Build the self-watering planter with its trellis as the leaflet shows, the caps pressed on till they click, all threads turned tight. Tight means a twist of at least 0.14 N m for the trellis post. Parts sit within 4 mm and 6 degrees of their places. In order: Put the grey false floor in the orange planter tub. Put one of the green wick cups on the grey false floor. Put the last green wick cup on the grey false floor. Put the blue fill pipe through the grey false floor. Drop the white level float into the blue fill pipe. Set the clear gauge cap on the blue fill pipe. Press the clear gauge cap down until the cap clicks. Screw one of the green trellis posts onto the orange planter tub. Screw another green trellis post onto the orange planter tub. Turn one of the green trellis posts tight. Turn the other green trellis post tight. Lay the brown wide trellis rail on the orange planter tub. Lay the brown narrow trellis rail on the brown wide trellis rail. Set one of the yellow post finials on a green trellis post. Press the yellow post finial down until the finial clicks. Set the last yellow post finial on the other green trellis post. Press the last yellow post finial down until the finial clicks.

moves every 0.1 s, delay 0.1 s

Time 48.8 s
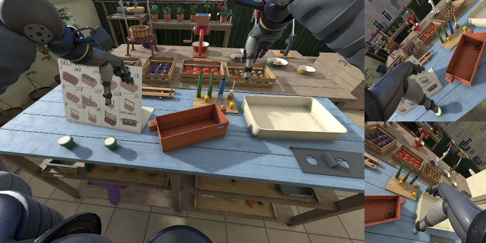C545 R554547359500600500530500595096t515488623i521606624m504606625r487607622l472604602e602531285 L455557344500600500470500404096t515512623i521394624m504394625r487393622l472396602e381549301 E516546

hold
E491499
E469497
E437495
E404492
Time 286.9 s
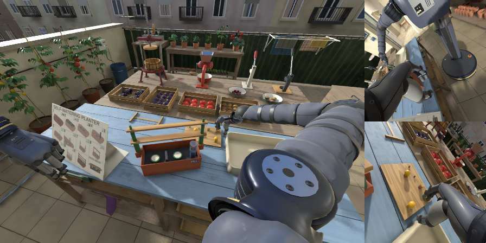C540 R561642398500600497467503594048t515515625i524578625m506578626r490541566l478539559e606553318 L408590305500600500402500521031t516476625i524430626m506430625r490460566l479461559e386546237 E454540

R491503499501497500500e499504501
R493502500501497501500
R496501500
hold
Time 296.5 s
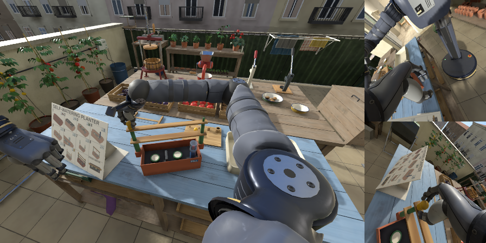C540 R446597365497600506421494561031t516524624i524570625m507570625r490542558l478541553e548555355 L408589305500600500402500521031t516476625i524430626m506430625r490460566l479461559e386546237 E454540

Rr500500504l500500503
Rr500501503l500500502
Rr500500502
R500497499499500500500r500500502l501500501
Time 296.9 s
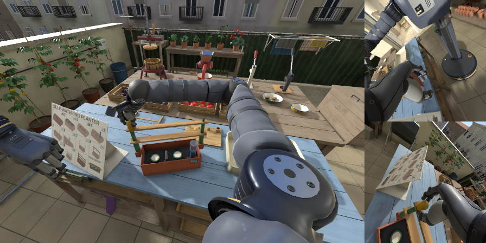C540 R446597365497600506421494560034t515522624i524571625m507571625r490541564l478540557e548555355 L408589305500600500402500521031t516476625i524430626m506430625r490460566l479461559e386546237 E454540

R500492499498500499500l501500501
R500489500497501499500r500500501
R500488500496501499500t500501500i500499500l500499502
R500489500497500499500t500509500i500491500m500491500l500499501
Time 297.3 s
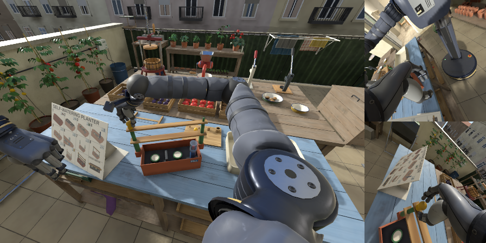C540 R446593365498600503421497561034t515522624i524571625m507571625r490541566l479540559e547554355 L408589305500600500402500521031t516476625i524430626m506430625r490460566l479461559e386546237 E454540

R500492500498500499500t500512500i500488500m500488500
R500496500t500511500i500489500m500489500
Rt501512497i499494498m499495498r500500499l501500499
Rt500502500i500498500m500498500r500499500l501500500
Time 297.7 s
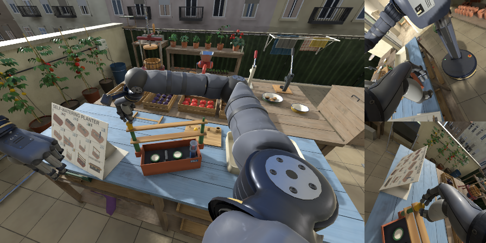C540 R446590365500600500421500561010t515534624i524559625m507559625r490541566l478539559e546553356 L408589305500600500402500521031t516476625i524430626m506430625r490460566l479461559e386546237 E454540

Rt501508497i499495498m500495498
R500503500t502520491i498488496m499489495r500500497l500500498
R501509499499500499500t500502500i500499500m500499500r500501500l499500500
R502513498498500498500t501508497i499497499m500498499r500501498l500500499
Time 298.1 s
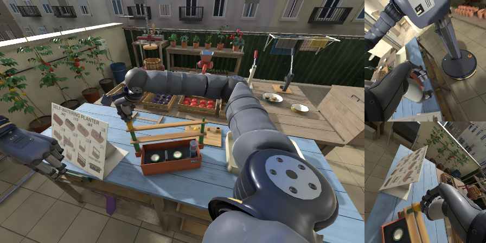C540 R446591365499600500421499561000t516545620i523553624m506552622r490540564l479539558e546553356 L408589305500600500402500521031t516476625i524430626m506430625r490460566l479461559e386546237 E454540

R504518498498500497500t500501500i500499500m500502501r500500497l501501497
R505523498498500496500t500503499i499498499m500500501r500500497l501501497
R506526498t500501500i500498500m500500502r500500497
R506528497497500495500t500497501i500499500m500502502r500500497l500500498
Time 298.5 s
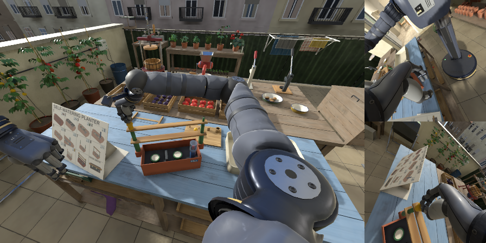C540 R446591366499600500421500561000t516545621i523555624m506553621r490540562l479540556e546553356 L408589305500600500402500521031t516476625i524430626m506430625r490460566l479461559e386546238 E454540

R506528498r500501498
R505523500497500496500l500501499
R504516501498500497500i499499501
R502508502499500498500t500498501i499500501m501504503
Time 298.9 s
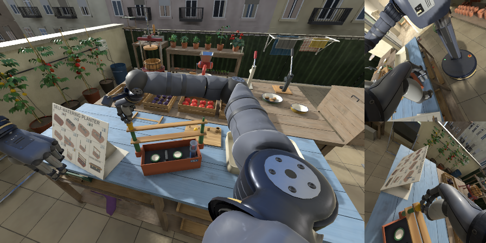C540 R446591365499600499421500561000t516543622i524555624m505551621r490541559l479541554e546554357 L408589305500600500402500521031t516476625i524430626m506430625r490460566l479461559e386546238 E454540

R501501502500500499500t499495502i500503501m501506504r500500502l500500502
R500495502501500500500t499492502i500505501m501508504r500498504l501498505e499494501
R500489502t499492502i500505501m500508503r500497504
R500488500m500505501r500499503
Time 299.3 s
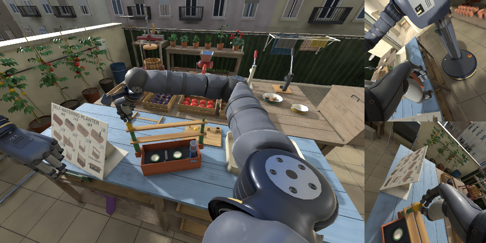C540 R446590365499600500421499561007t515537624i524559625m506558625r490540563l479539557e546553355 L408589305500600500402500521031t516476625i524430626m506430625r490460566l479461559e386546236 E454540

Rr500500502l500500502
Rl500500501
Rr500501501
Rr500501501
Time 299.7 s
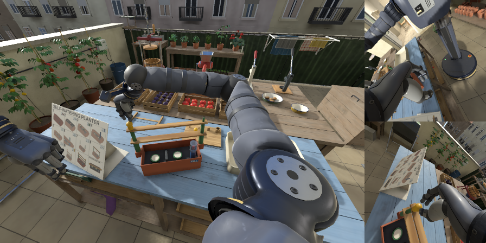C540 R446588365499600500421499561013t515533625i523561626m506561625r490539565l479539560e546552356 L408589305500600500402500521031t516476625i524430626m506430625r490460566l479461559e386546237 E454540

R502494501t500492500i500508500m500508500
R504485503500501500500t500486500i500514500m500514500
R515485510
R530494520500502500500
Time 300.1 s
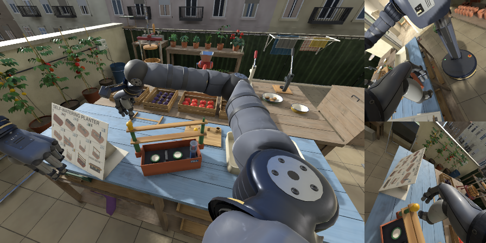C540 R448584366499600500421499562033t515523625i524571626m506571625r490540566l479539560e547551355 L408589305500600500402500521031t516476625i524430626m506430625r490460566l479461559e386546237 E454540

R540506527
R542517529500502500500
R541524527500502500500
R539527526500502500500
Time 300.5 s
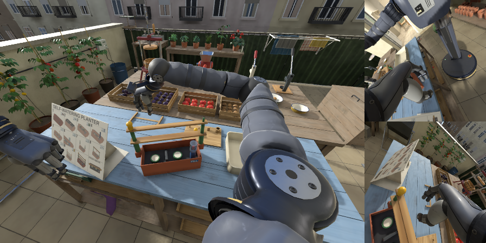C540 R465588378499600500423499564041t515519625i524575626m506575625r490540566l479539560e561552352 L408589305500600500402500521031t516476625i524430626m506430625r490460566l479461559e386546237 E454540

R538528526500502500500
R538528526500502499500
R539529526500502500500
R539529526500502500500
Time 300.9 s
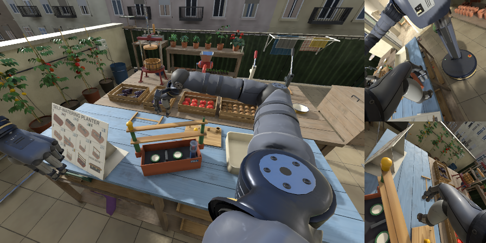C540 R482600389500600500425500566041t515519625i524575626m506575625r490540566l479539560e575555347 L408589305500600500402500521031t516476625i524430626m506430625r490460566l479461559e386546237 E454540

R539528527500503500500
R538528526500503500500
R538528526
R538529526500502500500
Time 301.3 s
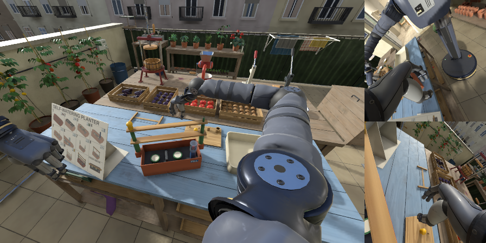C540 R500613400500600500428500569041t515519625i524575626m506575625r490540566l479539560e584556341 L408589305500600500402500521031t516476625i524430626m506430625r490460566l479461559e386546237 E454540

R537530525501503500500
R536532524
R534535523500502500500
R532538522500503500500
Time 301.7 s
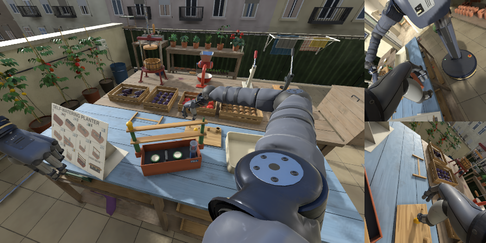C540 R517627411500600500430500571041t515519625i524575626m506575625r490540566l479539560e587556339 L408589305500600500402500521031t516476625i524430626m506430625r490460566l479461559e386546237 E454540

R525538517
R517535512
R510527507501501500500e492506505
R504518502
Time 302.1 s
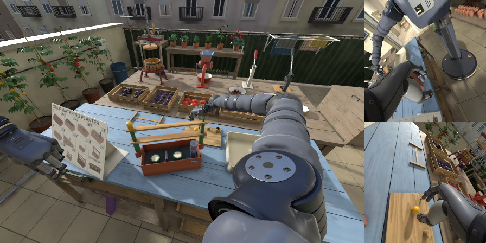C540 R527643418500600500432500573041t515519625i524575626m506575625r490540566l479539560e584561341 L408589305500600500402500521031t516476625i524430626m506430625r490460566l479461559e386546237 E454540

R500510500500501500500
R500508499
R500504500
hold
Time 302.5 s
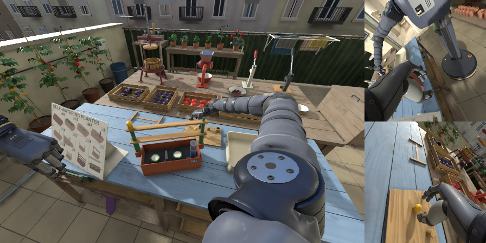C540 R527648418500600500433500574041t515519625i524575626m506575625r490540566l479539560e582562342 L408589305500600500402500521031t516476625i524430626m506430625r490460566l479461559e386546237 E454540

R500500500
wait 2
R500504500
R500511500500500499500
R499515500
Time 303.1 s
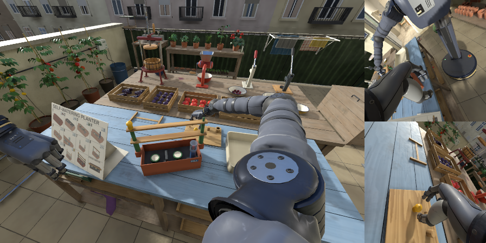C540 R527648418500600500433500574041t515519625i524575626m506575625r490540566l479539560e581562342 L408589305500600500402500521031t516476625i524430626m506430625r490460566l479461559e386546237 E454540

R499516500t500502500i500498500m500499500
R500514500t500507500i500494500m500495500
R500513500
R501508500t500506500i500494500m500495500
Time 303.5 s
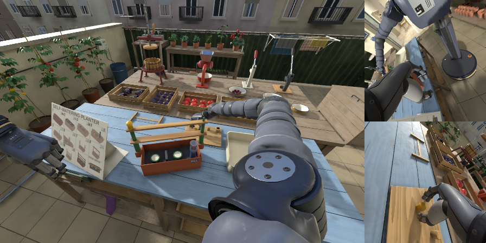C540 R527655418501600500433501574037t515521625i524572626m506573625r490540566l479539560e579565343 L408589305500600500402500521031t516476625i524430626m506430625r490460566l479461559e386546237 E454540

R500503500t500505500i500494500m500495500
Rt500505500i500494500m500495500
Rt500505500i500494500m500495500
Rt500500499i500499500m500495500
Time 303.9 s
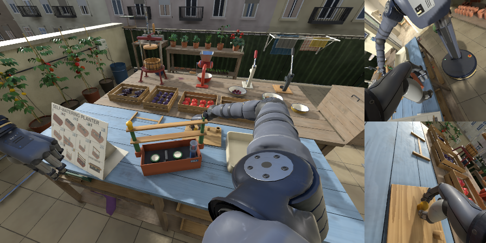C540 R527657419500600500433500574023t515528625i524565626m506567625r490540566l479539560e577567344 L408589305500600500402500521031t516476625i524430626m506430625r490460566l479461559e386546237 E454540

Rt500502499i500497499m500499499
Rt501509498i499495499m500498499r500500499l500500499
Rt501514497i499493498m500496498r500500497l500500497
Rl501500497
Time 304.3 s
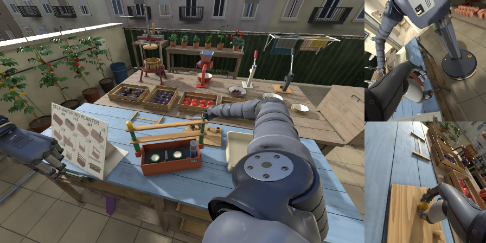C540 R527657419501600500433500574020t515528624i524563626m506565625r490540566l479539559e578567344 L408589305500600500402500521031t516476625i524430626m506430625r490460566l479461559e386546237 E454540

Rm500495498r500500497
Rr500500497l501501497
R500494499t502512497
R500484499i499493498r500500497l500500498
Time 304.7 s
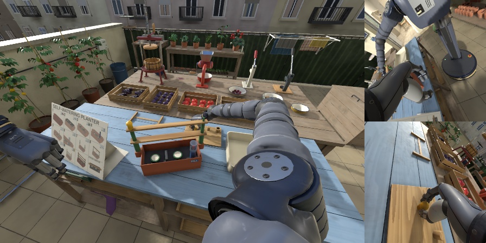C540 R527657419501600500433500574018t514530624i524562626m506564625r491540562l479539556e578567344 L408589305500600500402500521031t516476625i524430626m506430625r490460566l479461559e386546237 E454540

R500469500r500500497l500500498
R501456499501502500500t502513496m500495498l500500498
R500449498r499501498l500501498
R500448498500502500500m499494498
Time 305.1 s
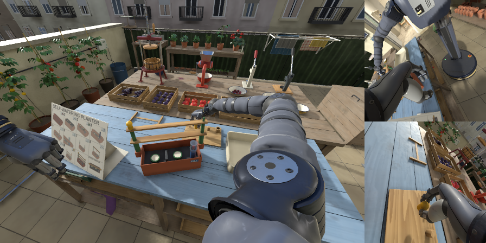C540 R527645418501600501433500575018t514530624i524562626m507564625r491540558l479540553e583561341 L408589305500600500402500521031t516476625i524430626m506430625r490460566l479461559e386546237 E454540

R500448497500503500500t503514496i498492498m499493498l500501499
R500448496500503501500r500501499l500501499
R500448495500502501500i499491497
R501449494500502500500r500501499
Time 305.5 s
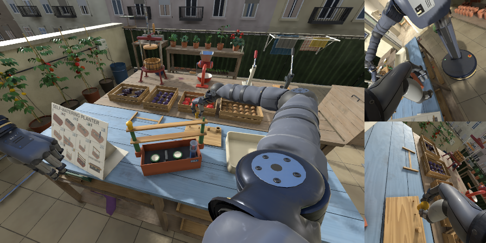C540 R527622417500600501436499577017t515531624i523563626m506564625r490541557l478541551e590555337 L408589305500600500402500521031t516476625i524430626m506430625r490460566l479461559e386546237 E454540

R501449492500502500500
R500449490501502500500
R500450487501503500500
R501452483
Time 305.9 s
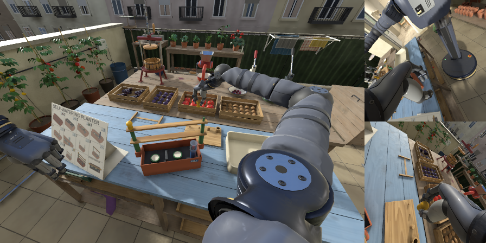C540 R528599414500600503439498579017t515531624i524562625m506564625r490542556l478541551e594552333 L408589305500600500402500521031t516476625i524430626m506430625r490460566l479461559e386546237 E454540

R502457475500502500500e510499491
R502465467500502500500e513500487
R502479464500502500500e515501485
R502493464500502500500e516501483
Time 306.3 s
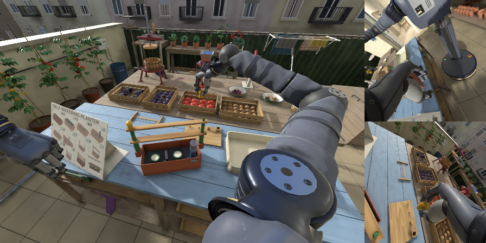C540 R528579403500600504442497581017t515531624i524562625m506564625r490542556l478541551e599550328 L408588305500600500402500521031t516476625i524430626m506430625r490460566l479461559e386546237 E454540

R502503460500502500500
R503508455500502500500
R503513459499502500500t501514496r500501499
R502517470
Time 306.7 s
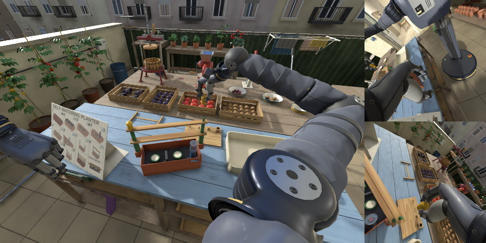C540 R529580385500600505445496583017t515531624i524562625m506564625r490542556l478541551e606551318 L408589305500600500402500521031t516476625i524430626m506430625r490460566l479461559e386546237 E454540

R501518484500501500500
R500515495
R499511500
R500506501
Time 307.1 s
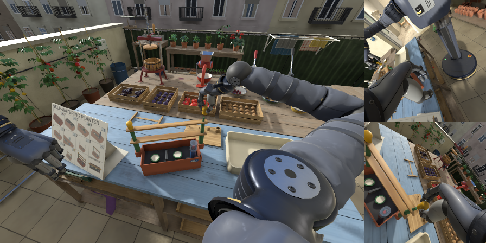C540 R529587377500600505446496584017t515531624i524562625m506564625r490543556l478541551e610550312 L408589305500600500402500521031t516476625i524430626m506430625r490460566l479461559e386546237 E454540

R500503500
hold
hold
hold
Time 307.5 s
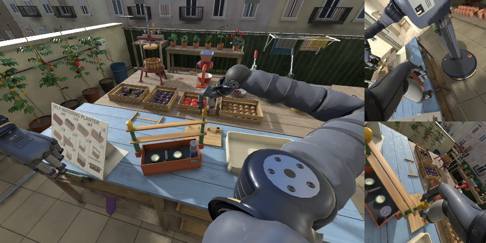C540 R529588377500600505446496584017t515531624i524562625m506564625r490543556l478541551e610550311 L408589305500600500402500521031t516476625i524430626m506430625r490460566l479461559e386546237 E454540

hold
R500500500
R500502499
R500505499501500500500
R500506499502500500500
R500505500
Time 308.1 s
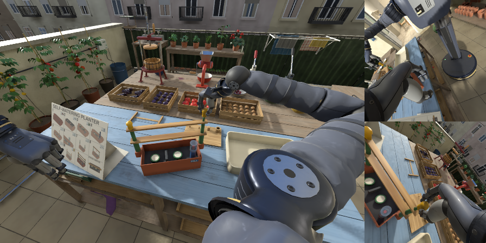C540 R529590377500600505446496584017t515531624i524562625m506564625r490543556l478541551e610550311 L408589305500600500402500521031t516476625i524430626m506430625r490460566l479461559e386546237 E454540

R499505500
R499506499
R500506499
R500505500
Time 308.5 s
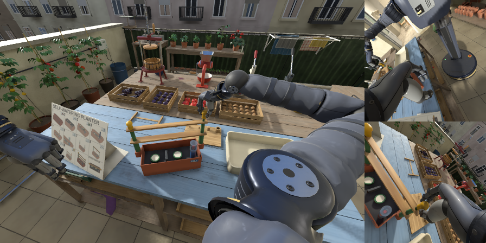C540 R529592377500600506446495584017t515531624i524562625m506564625r490543556l478541551e611550311 L408589305500600500402500521031t516476625i524430626m506430625r490460566l479461559e386546237 E454540

R500505500
R500506500e501504500
R500506500
R500505500
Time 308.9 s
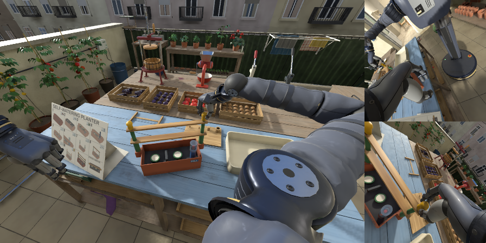C540 R529595377500600506446495584017t515531624i524562625m506564625r490543556l478541551e611550310 L408589305500600500402500521031t516476625i524430626m506430625r490460566l479461559e386546237 E454540

R500504500
R500501500
hold
hold
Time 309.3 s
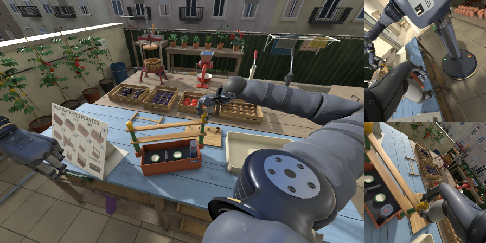C540 R529597377500600506446495584017t515531624i524562625m506564625r490543556l478541551e611551311 L408589305500600500402500521031t516476625i524430626m506430625r490460566l479461559e386546237 E454540

Rt501509497i498495498m500496498
Rt500502500i500499500m500499500
Rt500499500i500501500m500501500
Rt500498500i501502500m500502500
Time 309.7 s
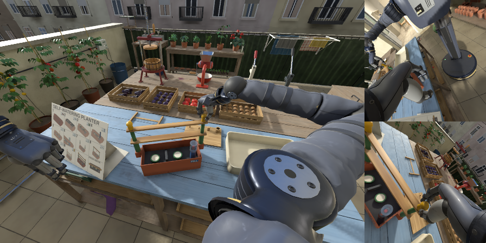C540 R529597377500600506446495584018t514530624i524562625m506564625r490543556l478541551e611551311 L408589305500600500402500521031t516476625i524430626m506430625r490460566l479461559e386546237 E454540

Rt500497500i500503500m500504500
Rt500495500i500506500m500505500r500500501l500500501
Rt500495500i499507500m500505500r500500503l500499503
Rt501496500r500497505
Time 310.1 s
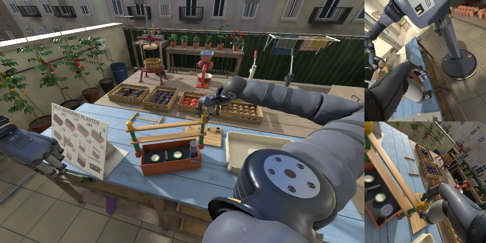C540 R529597377500600506446495584026t514526624i525566626m506568625r490543556l478541551e611551310 L408589305500600500402500521031t516476625i524430626m506430625r490460566l479461559e386546237 E454540

Rr500498506l501498505
Rr500499503l500500503
Rr500500502l500500503
Rr500500502l500500502
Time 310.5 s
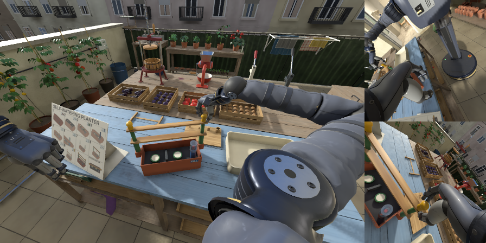C540 R529597377500600506446495584034t515523624i524571625m506571625r490540562l478540556e611551310 L408589305500600500402500521031t516476625i524430626m506430625r490460566l479461559e386546237 E454540

R500498500
R500494500499500500500r500500502l500500502
R500490500497500500500r500500502
R501488500496500500500l501500501
